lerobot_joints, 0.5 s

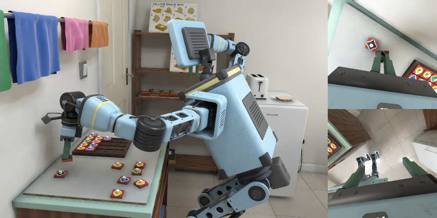R joints 38 129 34 121 143 -96 44, 311 -300 1133, 0 0 -100, 0 -100 0, 110. L joints 125 84 -78 85 83 -96 37, 472 626 936, 14 11 -98, 60 -80 0, 10. Torso joints 325. Base. Camera -266 1342 1392, 41 -87 -27, -90 -43 3
{"right_j1.pos": 37.7, "right_j2.pos": 129.3, "right_j3.pos": 33.6, "right_j4.pos": 120.6, "right_j5.pos": 143.4, "right_j6.pos": -96.4, "right_j7.pos": 44.4, "right_grip.pos": 100, "left_j1.pos": 125.0, "left_j2.pos": 83.6, "left_j3.pos": -78.4, "left_j4.pos": 84.9, "left_j5.pos": 82.5, "left_j6.pos": -96.0, "left_j7.pos": 37.0, "left_grip.pos": 9, "t1.pos": 325.5, "forward.pos": 0.0, "left.pos": 0.0, "turn_left.pos": 0.0}

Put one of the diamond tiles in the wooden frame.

{"right_j1.pos": 38.0, "right_j2.pos": 129.4, "right_j3.pos": 33.4, "right_j4.pos": 120.6, "right_j5.pos": 143.6, "right_j6.pos": -96.4, "right_j7.pos": 44.3, "right_grip.pos": 100, "left_j1.pos": 131.5, "left_j2.pos": 79.6, "left_j3.pos": -85.7, "left_j4.pos": 105.4, "left_j5.pos": 87.6, "left_j6.pos": -95.6, "left_j7.pos": 48.7, "left_grip.pos": 0, "t1.pos": 325.0, "forward.pos": -0.1, "left.pos": 0.2, "turn_left.pos": 0.0}
